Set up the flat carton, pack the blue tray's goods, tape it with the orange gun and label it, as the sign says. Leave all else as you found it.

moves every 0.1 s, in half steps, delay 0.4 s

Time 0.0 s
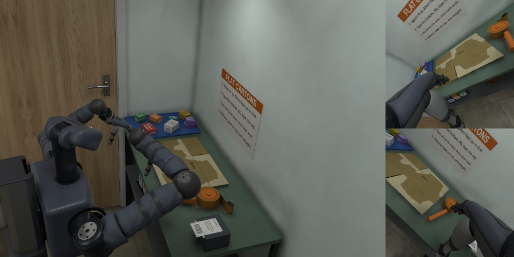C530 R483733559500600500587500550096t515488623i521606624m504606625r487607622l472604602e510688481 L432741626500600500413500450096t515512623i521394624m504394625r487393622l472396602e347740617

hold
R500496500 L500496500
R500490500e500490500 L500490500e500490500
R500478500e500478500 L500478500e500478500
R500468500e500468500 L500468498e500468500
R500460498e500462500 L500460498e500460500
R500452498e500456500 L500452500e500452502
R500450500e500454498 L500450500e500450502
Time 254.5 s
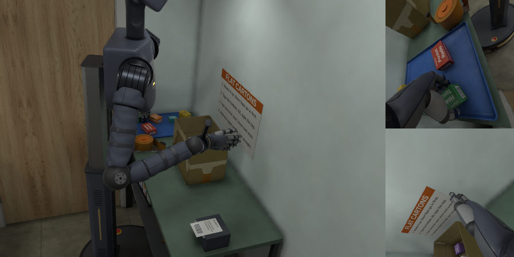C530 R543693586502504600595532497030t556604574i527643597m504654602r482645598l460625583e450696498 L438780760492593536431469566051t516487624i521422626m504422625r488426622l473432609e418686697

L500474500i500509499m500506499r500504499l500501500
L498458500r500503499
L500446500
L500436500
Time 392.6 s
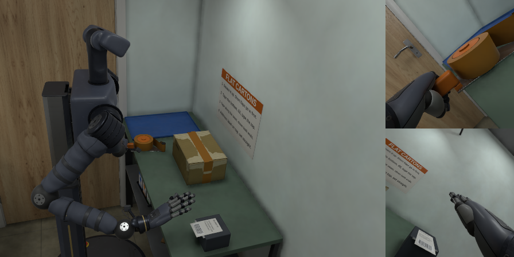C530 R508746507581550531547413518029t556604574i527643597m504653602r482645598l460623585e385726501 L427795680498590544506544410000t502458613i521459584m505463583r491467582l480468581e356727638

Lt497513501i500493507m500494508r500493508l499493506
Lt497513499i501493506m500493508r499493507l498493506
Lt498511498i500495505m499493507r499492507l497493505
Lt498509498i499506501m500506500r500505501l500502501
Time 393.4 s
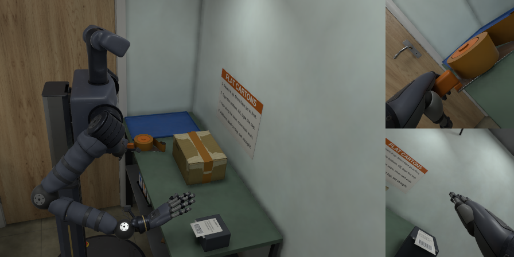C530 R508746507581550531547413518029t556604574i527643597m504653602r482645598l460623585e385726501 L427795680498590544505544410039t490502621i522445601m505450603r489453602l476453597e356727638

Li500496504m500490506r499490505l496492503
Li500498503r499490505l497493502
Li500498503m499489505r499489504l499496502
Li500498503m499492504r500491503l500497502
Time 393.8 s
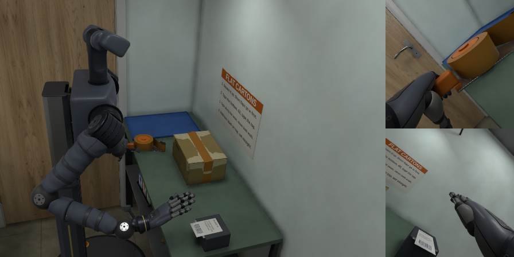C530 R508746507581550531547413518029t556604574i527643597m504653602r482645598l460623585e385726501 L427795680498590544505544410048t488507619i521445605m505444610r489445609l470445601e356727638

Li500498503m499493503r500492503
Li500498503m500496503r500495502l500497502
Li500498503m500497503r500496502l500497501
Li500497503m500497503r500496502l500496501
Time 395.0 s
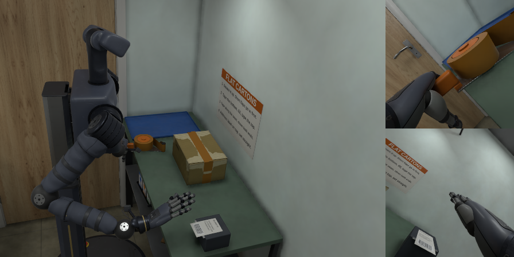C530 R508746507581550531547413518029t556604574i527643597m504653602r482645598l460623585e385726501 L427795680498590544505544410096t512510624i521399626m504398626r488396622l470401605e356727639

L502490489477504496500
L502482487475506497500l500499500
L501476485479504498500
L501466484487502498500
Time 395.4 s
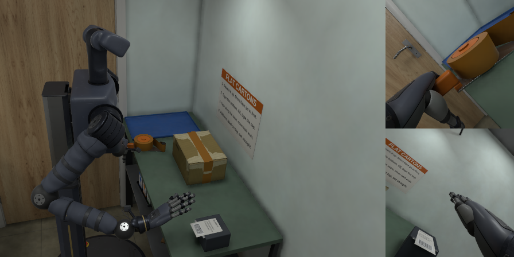C530 R508746507581550531547413518029t556604574i527643597m504653602r482645598l460623585e385726501 L427795680498591542505542409096t515513623i521398625m504393625r488393621l472396602e356727639

L501456484
L501444484e487484496
L499436482e487484498
L499434482
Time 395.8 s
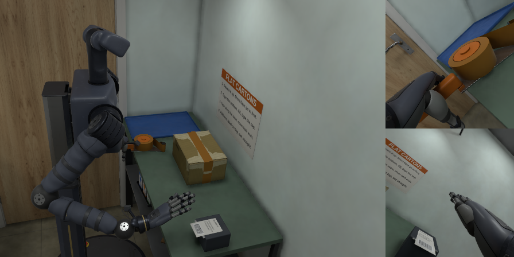C530 R508746507581550531547413518029t556604574i527643597m504653602r482645598l460623585e385726501 L427791676501597526503526404096t515513623i521398625m504393625r488393621l471395602e352723642

L499438484
L500462490
L499488496
hold
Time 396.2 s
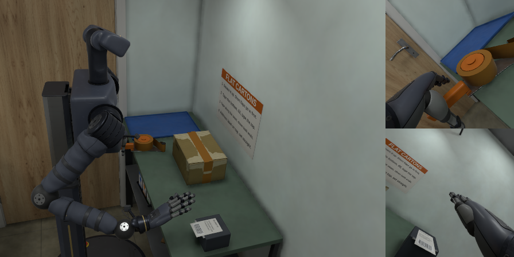C530 R508746507581550531547413518029t556604574i527643597m504653602r482645598l460623585e385726501 L427778673501597525503525403096t515513623i521398625m504393625r488393621l472395602e349719641

hold
hold
L539486521505508513500t500503498i501490496m500497498r500496498l500497498
L575474542509516527500t500511494i500485492m500490493r500492495l501492494e579578542
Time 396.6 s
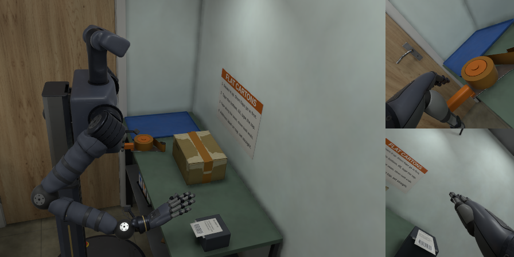C530 R508746507581550531547413518029t556604574i527643597m504653602r482645598l460623585e385726501 L427771671501597525503525403096t515513623i521398625m504393625r488393621l472395602e347718640

L587472550508520531500t501513493i500485492m500490493e592578551
L581474547504524530500t498510494i500488493m500491494r500492495e583562529
L569474540499528527500t500504497i500493495r500494496l500496497e569544527
L557474534498530523500i501494495l499496497e556526546
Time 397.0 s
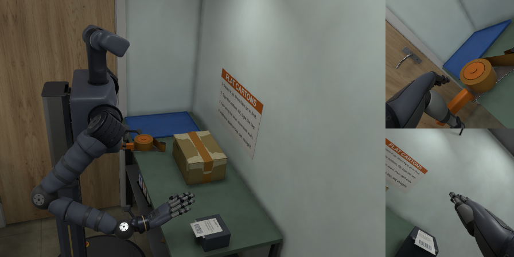C530 R508746507581550531547413517029t556604574i527643597m504653602r482645598l460623585e385726501 L432769674496596528497528404096t515514622i521395624m504392624r488391620l472394601e350721641

L549478531496532519500m500499500l499496496e542510557
L545482530493532518500i501495496e531498557
L540482527491534516500i500499499
L533484522491534514500i500501500
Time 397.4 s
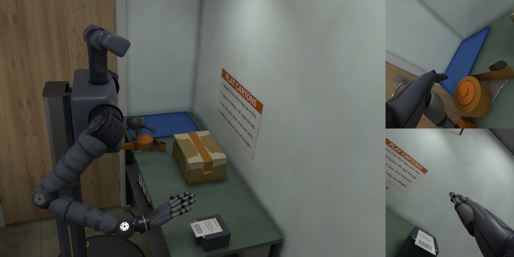C530 R509746507581550531547413518029t556604574i527643597m504653602r482645598l460623585e385726501 L448764683481593532474527407096t515525616i520385620m504381617r488382614l473387596e368735649

L526486517490534510500
L521486514489534508500
L517488513487536509500
L512492512487536507500
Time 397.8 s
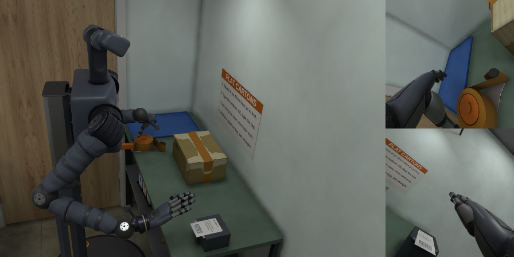C530 R509746507581550531547413518029t556604574i527643597m504653602r482645598l460623585e385726501 L457760690477592532449516416096t515525616i521380616m504380617r488380613l472386595e376735661

L510494510487534505500
L508492509487534505500
L505494507487536505500e477454539
L503496504486536503500e474452536
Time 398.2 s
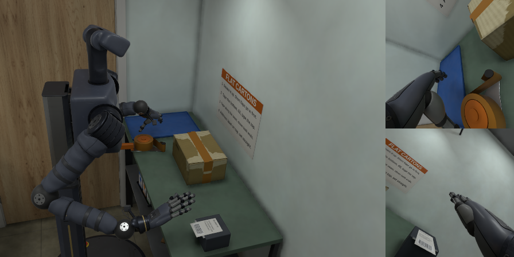C530 R508746507581550531547413518029t556604574i527643597m504653602r482645598l460623585e385726501 L461757693478593530427505432096t515525616i521381616m504381617r488380613l472386595e376730671

L501496504486534503500
L498498502486534503500
L498498500488536500500
L496500501488536500500
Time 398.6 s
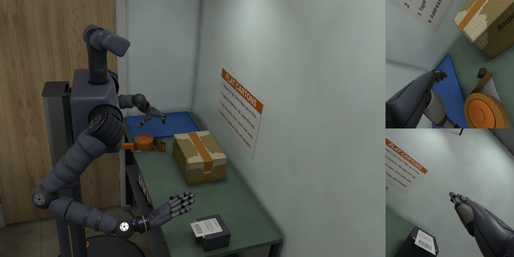C530 R509746507581550531547413518029t556604574i527643597m504653602r482645598l460623585e385726501 L463756694482595526412496453096t515525616i521381616m504381617r488380613l472386595e371722679

L494500499488536500500
L491502498487536498500
L491504498487536498500e483466509
L491504498488534500500e490486500
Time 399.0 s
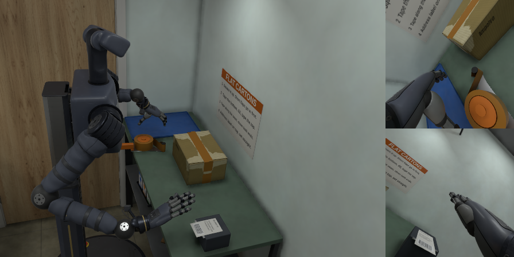C530 R509746507581550531547413518029t556604574i527643597m504653602r482645598l460623585e385726501 L463755694487597521403492479096t515525616i521381616m504381617r488380613l472386595e366712685

L489504496488536500500e493500493
L489506494487536498500e494508489
L486508492489536498500e495502495
L484510491491536498500e499506494
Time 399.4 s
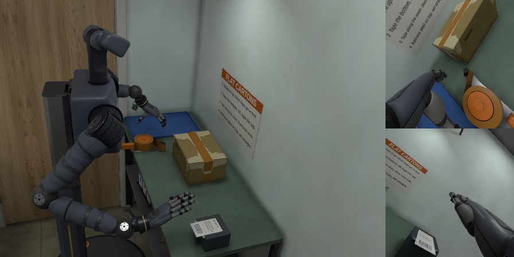C530 R508746507581550531547413518029t556604574i527643597m504653602r482645598l460623585e385726501 L462756694493599515401491506096t515525616i521381616m504381617r488380613l472386595e362703688

L484512489491538498500e502516489
L484512489489538498500e503512495
L483516487491538498500
L481520485493538497500
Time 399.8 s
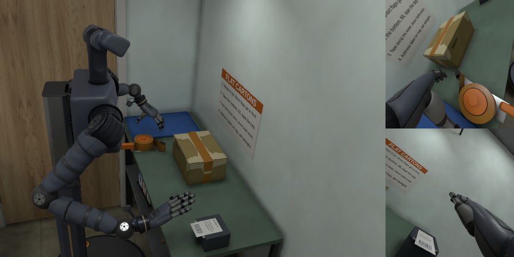C530 R508746507581550531547413518029t556604574i527643597m504653602r482645598l460623585e385726501 L459757692497600508406494533096t515525616i521381616m504381617r488380613l472386595e361704687

L478528480496538499500
L477530478496534501500
L487520486498522500500
hold
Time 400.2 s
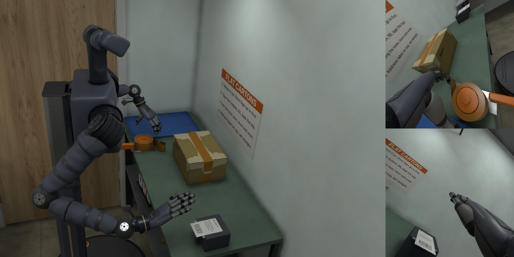C530 R508746507581550531547413518029t556604574i527643597m504653602r482645598l460623585e385726501 L455761689500600502419499559096t515525616i521381616m504381617r488380613l472386595e362705686

hold
hold
L500530500
L498558500
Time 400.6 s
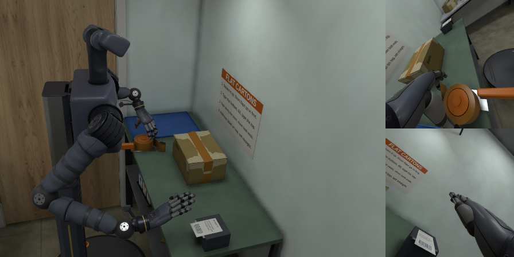C530 R508746507581550531547413518029t556604574i527643597m504653602r482645598l460623585e385726501 L452765686501600500433501574096t515525616i521381616m504381617r488380613l472386595e363705687

L498566500
L500556500
L500532498
L500510498
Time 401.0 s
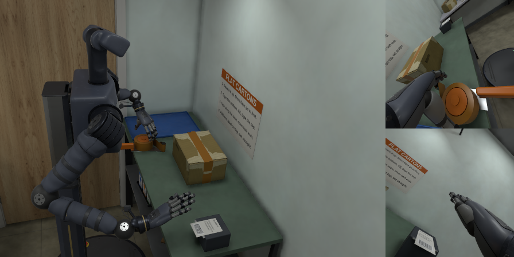C530 R508746507581550531547413518029t556604574i527643597m504653602r482645598l460623585e385726501 L452770686501600500433501574096t515525616i521381616m504381617r488380613l472386595e363706687

hold
hold
Lt500498502i500504503m500504503r500503503l499508506
Lt500489507i500511508m500512508r500511507l500517511
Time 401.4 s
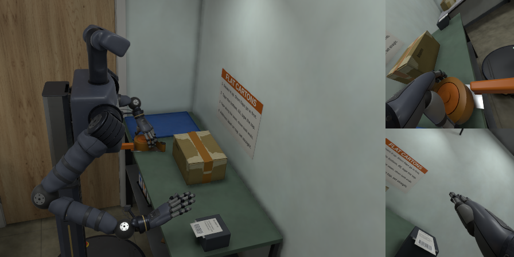C530 R509746507581550531547413518029t556604574i527643597m504653602r482645598l460623585e385726501 L452779686501600500432501574096t515525616i521381616m504381617r488380613l472386595e365710686

Lt500488507i500512507m500512507r500511507
Lt500489505i500513506m500513505r500512505l500509505
L500500500500500502500t500494502i500502500m500513501r500511502
Lt500493503i500504502m500499500r500505501l500496498
Lt500482506i499508503m500501501l500494497
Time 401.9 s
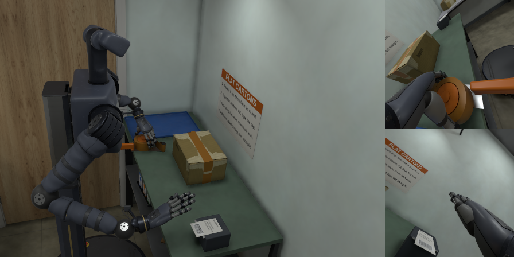C530 R508746507581550531547413518029t556604574i527643597m504653602r482645598l460623585e385726501 L452779686501600500432501574096t515523618i521385619m504384620r488384616l472395602e365710685

Lt500470507i499514504m500504501
Lt501461506i499522506m500510501l500498499
hold
Lt500466505i499522506m500512501r500507501
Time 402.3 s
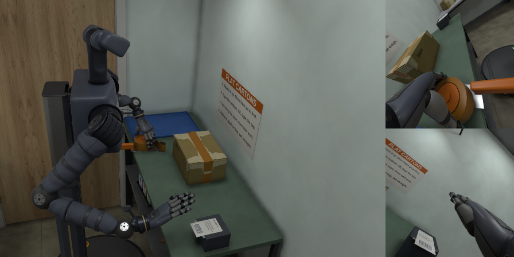C530 R508746507581550531547413518029t556604574i527643597m504653602r482645598l460623585e385726501 L452779686500600500432500574096t515519620i521390622m504395624r488398621l472403606e365710686

Lt500469504m500513501
hold
Lr500503501
hold
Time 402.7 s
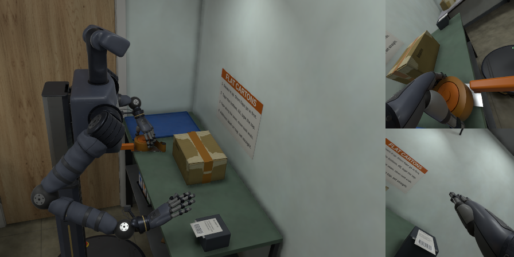C530 R508746507581550531547413518029t556604574i527643597m504653602r482645598l460623585e385726501 L452779686500600500432500574096t515511623i521389621m504392625r488396621l472398604e365710686

hold
L498474502t498469504r501505501
L498446502
L502428500
L502428498
R500500498 L502454498
L500482500
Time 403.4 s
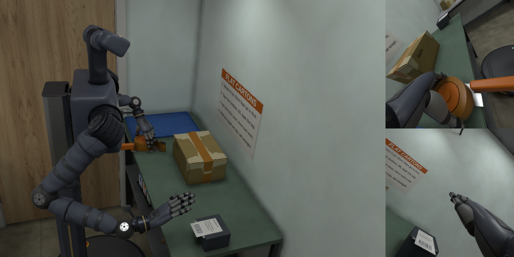C530 R509746507581550531547413518029t556604574i527643597m504653602r482645598l460623585e385726501 L451777686499600500432499574096t515512623i521390622m503393624r487398622l472398604e365709686

hold
hold
L516496456499506504500
L534494412498514511500
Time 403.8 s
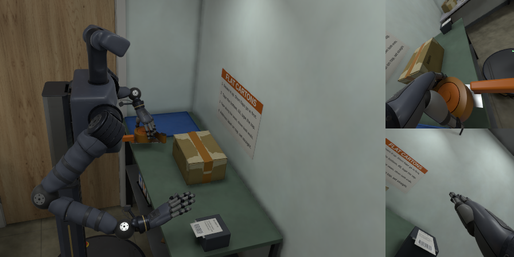C530 R508746507581550531547413518029t556604574i527643597m504653602r482645598l460623585e385726501 L452764686500600500432500574096t514513622i521390622m503393625r487398622l472398604e363705687

L542492394496516513500
L543492396496516513500
L541492398498514511500
L541490398498514511500
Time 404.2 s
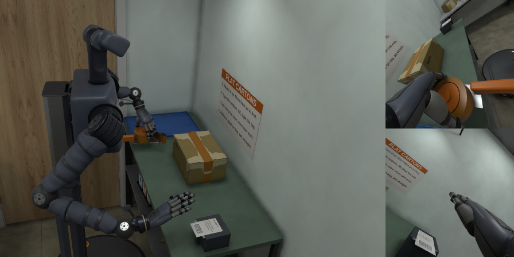C530 R508746507581550531547413518029t556604574i527643597m504653602r482645598l460623585e385726501 L453764683499600500434499575096t514513622i521391622m503393625r487398622l472398604e364705688

L541490396498514509500
L543488396498512509500t501469505m501512502e590576478
L545490397497510507500e592586458
L547488397499510506500
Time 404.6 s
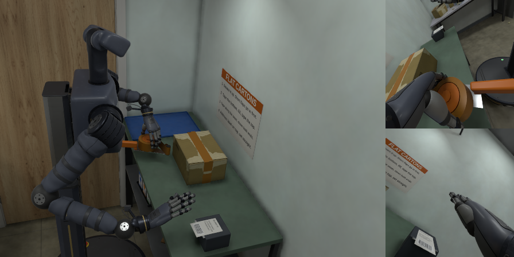C530 R509746507581550531547413518029t556604574i527643597m504653602r482645598l460623585e385726501 L461763660489599499443494582096t514513622i521391622m503393625r488398622l472398604e379706698

L546490399499510506500
L548490401499508504500
L550490403498506502500
L553490404498506502500
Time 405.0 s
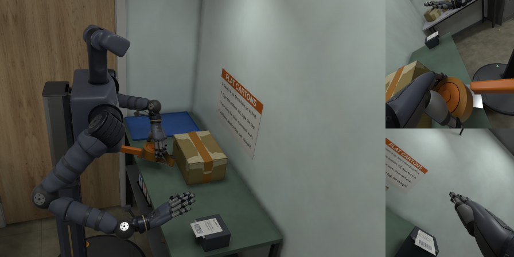C530 R509746507581550531547413518029t556604574i527643597m504653602r482645598l460623585e385726501 L470762639482598499451492587096t514514622i521391622m504393625r488398622l472398604e399720695

L555492406500506500500e587532422
L559492407
L562494410500502498500
L567496418499500496500t501469505i499519505r500503501
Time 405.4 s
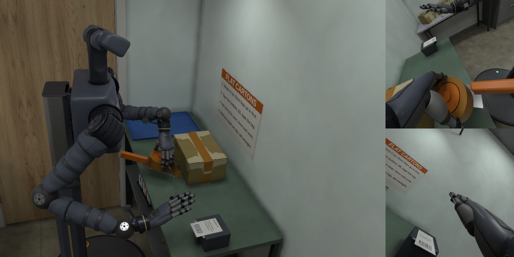C530 R509746507581550531547413518029t556604574i527643597m504653602r482645598l460623585e385726501 L480760617478598501457490590096t514514622i521391622m504393625r488398622l472398604e420733682

L575500422500498492500
L580504429500498490500e572480453
L586510438500498490500t501470505r501505501e568474462
L592516451498496488500
